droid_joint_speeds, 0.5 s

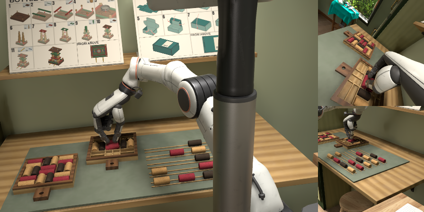R joints -10 42 56 12 84 -105, 738 249 68, 2 -1 -100, 16 99 0, 0, tips 22 51 177, 23 81 178, 9 62 106, -14 57 94, -31 56 84. Torso joints 425. Base. Camera -401 340 629, 90 -23 -36, -27 -96 -6

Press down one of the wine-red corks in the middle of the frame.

[0.00, 0.02, 0.06, 0.05, -0.08, -0.02, 1.00, 0.000, 0.000, 0.000, 0.000, 0.000, 0.000, 0.000, 0.000, 0.000, 0.000, 0.000, 0.000, 0.000, 0.000, 0.000, -0.001, 0.000, 0.000, 0.000]
